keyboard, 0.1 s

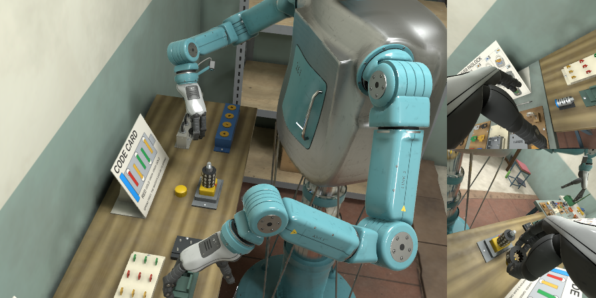R -36 863 1148, 0 100 0, 28 1 -96, 33, tips 15 22 124, 22 69 125, 4 70 125. L -6 803 584, 0 100 0, 97 0 24, 96, tips 15 12 123, 21 -106 124, 4 -106 125. Base. Camera 1833, 3 63 78, 100 -5 0

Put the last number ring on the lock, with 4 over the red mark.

R> d10 f5 s19 q3 x15
